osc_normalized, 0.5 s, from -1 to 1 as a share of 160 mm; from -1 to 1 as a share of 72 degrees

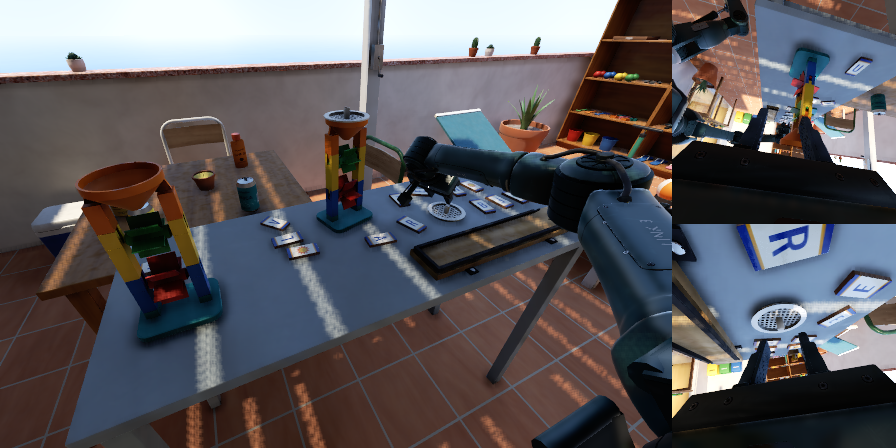R 618 -556 77, 26 -64 -73, 93 36 1, 41. L 481 280 259, 1 -73 -68, 100 2 0, 44. Base. Head -23 34. Camera 111 -35 441, 76 -32 -56, -39 -92 0

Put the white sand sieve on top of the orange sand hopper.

[0.011, -0.071, -0.044, -0.010, 0.006, -0.019, 0.26, 0.000, 0.000, 0.000, 0.000, 0.000, 0.000, 0.19, 0.000, 0.000, 0.000, 0.000, 0.000]
